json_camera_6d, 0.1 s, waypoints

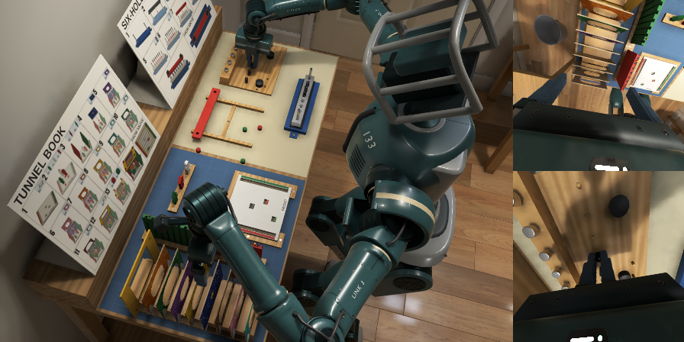R -13 -352 1695, -5 55 83, 96 25 -10, 9. L -93 170 1056, -3 54 84, 26 -81 53, 110. Base. Camera 2067, 4 -54 -84
{"right": {"position": [-0.013, -0.352, 1.695], "rotation": [0.267, -0.797, 0.541, 0.962, 0.252, -0.104], "gripper": 0.009}, "left": {"position": [-0.093, 0.170, 1.056], "rotation": [-0.966, -0.230, 0.117, 0.257, -0.809, 0.529], "gripper": 0.110}, "base": [0.000, 0.000, 0.000]}

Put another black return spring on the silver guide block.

{"right": {"position": [-0.012, -0.363, 1.678], "rotation": [0.265, -0.798, 0.542, 0.963, 0.243, -0.112], "gripper": 0.000}, "left": {"position": [-0.092, 0.170, 1.056], "rotation": [-0.966, -0.236, 0.106, 0.255, -0.809, 0.529], "gripper": 0.110}, "base": [0.001, 0.000, 0.000]}
